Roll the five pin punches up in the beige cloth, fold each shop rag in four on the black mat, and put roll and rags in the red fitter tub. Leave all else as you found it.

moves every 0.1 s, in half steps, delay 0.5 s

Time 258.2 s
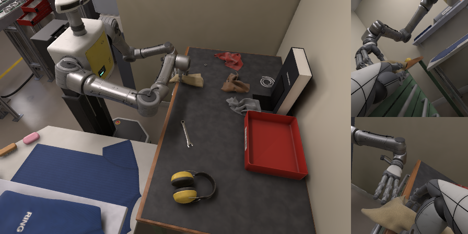C551 R509718508492600502526500597046t514520634i524582635m507582635r489580631e467666404 L491750537501577436498564577038t531395601i529348608m505334610r481344605e408733596

Rt501508499 L496498486
Rt501508499 L496498486
Rt501508499 L497498488
Rt501508499 L495498489
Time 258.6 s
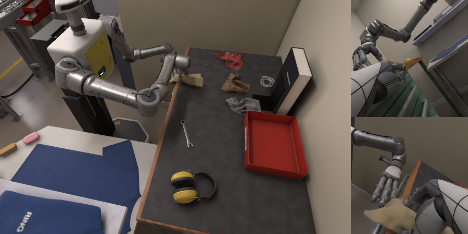C551 R509718508492600502526500597046t514520634i524582635m507582635r489580631e467666404 L491750534501577436498564577038t531395601i529348608m505334610r481344605e407734595

Rt501508499 L494498487
Rt501508499 L496498486
Rt501508499 L497498488
Rt501508499 L497498488
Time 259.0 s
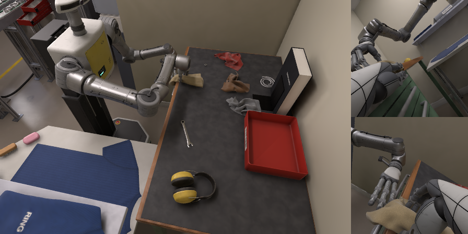C551 R509718508492600502526500597046t514520634i524582635m507582635r489580631e467666404 L490750532501577436498564577038t531395601i529348608m505334610r481344605e407735594

Rt501508499 L497498488
Rt501508499 L496498486
Rt501508499 L496498486
Rt501508499 L497498488
